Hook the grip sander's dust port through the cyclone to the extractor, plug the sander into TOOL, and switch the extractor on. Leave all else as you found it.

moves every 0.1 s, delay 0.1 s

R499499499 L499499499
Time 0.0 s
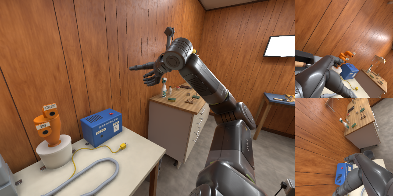C520 R491518381412526539547543577096t515488623i521606624m504606625r487607622l472604602e577548338 L387574287568519571567524430096t515512623i521394624m504394625r487393622l472396602e421626211 E446519

E510506
L500500499 E534520
L500500499 E568541
E600560
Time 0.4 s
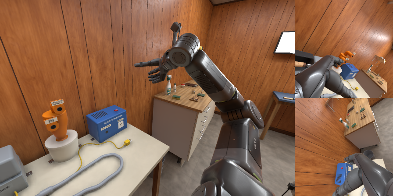C524 R508516382417526549555544571096t515488623i521606624m504606625r487607622l472604602e589546329 L394572299575519563559524423096t515512623i521394624m504394625r487393622l472396602e420624220 E452522

E622573
E627576
E614568
E586552
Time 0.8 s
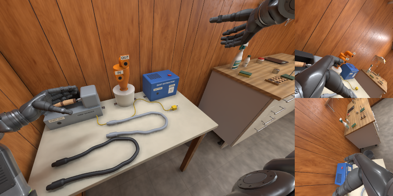C542 R582509360451526583583543535096t515488623i521606624m504606625r487607622l472604602e627539275 L442565343596519519514524404096t515512623i521394624m504394625r487393622l472396602e426617262 E481540

hold
hold
hold
hold
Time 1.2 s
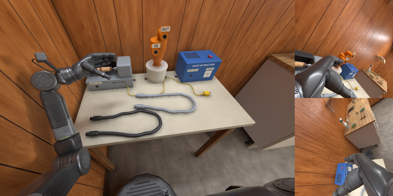C548 R603507345466526590588543521096t515488623i521606624m504606625r487607622l472604602e633537254 L463563353598519502497524403096t515512623i521394624m504394625r487393622l472396602e433615275 E491546

hold
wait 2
L500494495501498502500e492501497
L502489489503496505500e481501494
L504482482505493509500e470499492
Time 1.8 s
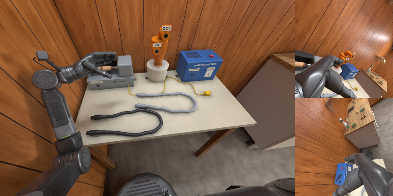C548 R603507345466526590588544520096t515488623i521606624m504606625r487607622l472604602e633537253 L463562351598521504498525403096t515512623i521394624m504394625r487393622l472396602e429615274 E491546

L505476477506491512500e463494493
L506472475507491513500e464489498
R499499499 L506474476506492512500e474487504
L505480481505493509500
